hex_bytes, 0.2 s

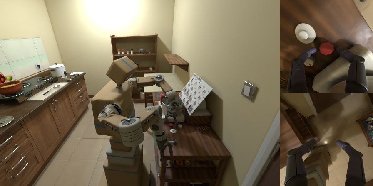R 143 680 521, 28 94 -19, -55 0 -83, 57, tips 0 -37 146, 0 37 146. L 259 791 968, -1 100 0, -69 0 73, 56, tips 0 37 146, 0 -36 147. Base. Camera 822, -2 43 90, 100 4 0

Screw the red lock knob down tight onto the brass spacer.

8008008008008008008B58008008008008008007FF8028568008008008C9800800800800800800800800800
